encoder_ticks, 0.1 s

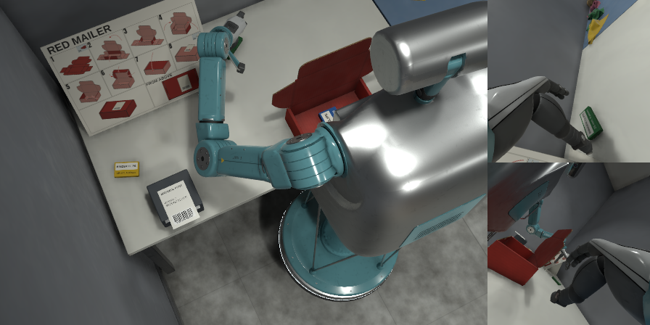R joints -23 53 14 104 144 -71 -101, 318 -282 917, 22 74 -64, 18 62 77, 68, tips 15 5 124, 21 88 125, 4 88 125. L joints 38 30 -23 98 52 -66 -29, 572 182 905, 27 -3 -96, -59 79 -19, 96, tips 15 12 123, 21 -105 125, 4 -106 125. Torso joints 301. Base. Camera -187 498 2122, 31 -14 -94, -42 -91 0
1787,2647,2206,3230,3687,1244,901,68,15,5,124,21,88,125,4,88,125,2482,2385,1785,3165,2642,1292,1713,96,15,12,123,21,-105,125,4,-106,125,301,0,0,2048

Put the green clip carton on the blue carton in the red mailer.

1788,2648,2206,3229,3687,1244,901,68,15,4,124,21,88,125,4,89,125,2502,2376,1773,3141,2639,1284,1707,96,15,13,123,21,-106,124,4,-107,125,301,0,0,2048
